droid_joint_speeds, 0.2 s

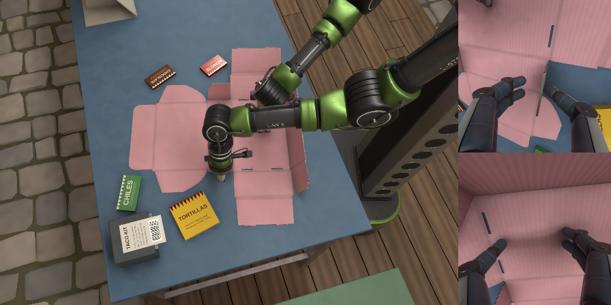R joints -43 21 45 -29 -94 -44, 425 33 18, 0 1 -100, -4 100 1, 87, tips 0 -54 145, 12 50 146, -12 51 146. L joints 0 18 60 -22 -80 -82, 559 218 61, 2 -31 -95, -6 95 -31, 28, tips 0 23 146, 12 -22 146, -12 -22 146. Torso joints 807. Base. Camera 531 677 1105, 0 -43 -90, -100 -1 0

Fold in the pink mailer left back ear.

[0.00, 0.06, -0.15, 0.00, 0.08, 0.04, 0.33, 0.000, 0.000, 0.000, 0.000, 0.000, 0.000, 0.000, 0.000, 0.000, 0.00, 0.01, -0.01, 0.00, 0.00, 0.00, 0.85, 0.000, -0.013, 0.000, 0.000, 0.011, 0.000, 0.000, 0.011, 0.000, 0.000, 0.000, 0.000, 0.00]
